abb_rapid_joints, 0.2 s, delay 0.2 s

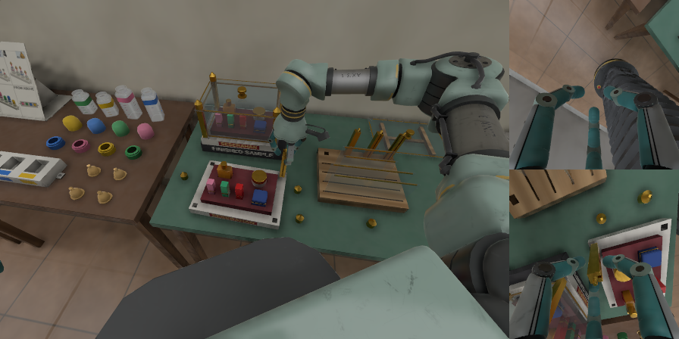R joints 89 50 -100 104 -123 96 104, 484 -271 136, 0 -1 -100, -20 98 -1, 31, tips 0 -24 146, 20 12 147, -21 12 147. L joints 121 78 -106 138 -114 117 -27, 299 344 272, 0 0 -100, 67 -74 0, 34, tips 0 25 146, 21 -13 147, -22 -13 147. Torso joints 407. Base. Camera 93 -26 635, 58 -21 -79, -34 -94 0
T_ROB_R: MoveAbsJ [89.0,49.6,-99.5,104.1,-122.9,96.4,104.2], vmax, fine, tool0;
T_ROB_R: g_MoveTo 31.5;
T_ROB_R: Set_thumb [0.0,-23.7,146.3];
T_ROB_R: Set_index [20.5,11.7,146.9];
T_ROB_R: Set_middle [-20.8,11.9,146.9];
T_ROB_L: MoveAbsJ [120.9,78.3,-105.8,138.3,-114.2,116.6,-27.0], vmax, fine, tool0;
T_ROB_L: g_MoveTo 34.2;
T_ROB_L: Set_thumb [0.0,25.2,146.3];
T_ROB_L: Set_index [21.5,-12.6,146.8];
T_ROB_L: Set_middle [-21.8,-12.9,146.7];
Set_torso [406.6];
Set_base [0.0,0.0,0.0];

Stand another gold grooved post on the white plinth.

T_ROB_R: MoveAbsJ [97.2,54.0,-100.3,105.2,-119.4,102.1,89.8], vmax, fine, tool0;
T_ROB_R: g_MoveTo 31.4;
T_ROB_R: Set_thumb [0.0,-23.8,146.3];
T_ROB_R: Set_index [20.3,11.7,147.0];
T_ROB_R: Set_middle [-20.7,11.7,146.9];
T_ROB_L: MoveAbsJ [120.9,78.3,-105.8,138.3,-114.2,116.6,-26.9], vmax, fine, tool0;
T_ROB_L: Set_thumb [0.0,25.3,146.2];
T_ROB_L: Set_index [21.4,-12.6,146.9];
T_ROB_L: Set_middle [-21.7,-12.9,146.7];
Set_base [0.1,0.1,0.0];
